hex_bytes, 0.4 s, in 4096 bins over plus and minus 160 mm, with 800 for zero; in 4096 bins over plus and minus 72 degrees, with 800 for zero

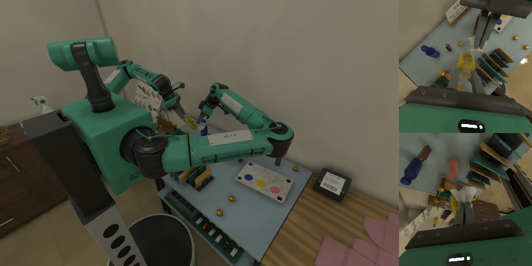R -35 501 853, -54 83 13, -14 7 -99, 3. L -120 479 890, 46 89 -1, -15 7 -99, 28. Base. Camera 772, -3 56 83, 100 6 0

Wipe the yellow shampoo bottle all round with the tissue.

70DA3578E800800800F728028067FE800800800FFF800800800
